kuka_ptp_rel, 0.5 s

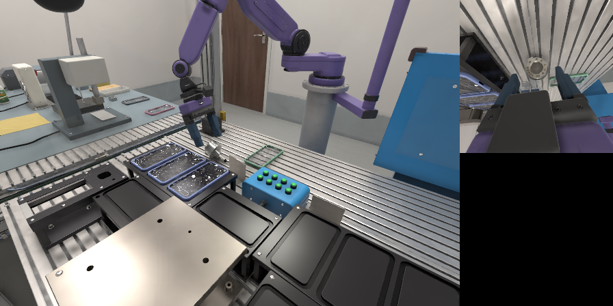R joints 5 -26 52 97 31 47 38, 444 198 66, -31 28 -91, -66 -75 0, 76. Camera 420 839 387, -6 -86 -51, -100 7 0

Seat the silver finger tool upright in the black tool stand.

PTP_REL {A1 -0.06, A2 0.15, A3 4.74, A4 -0.49, A5 2.92, A6 -3.89, A7 -2.42}
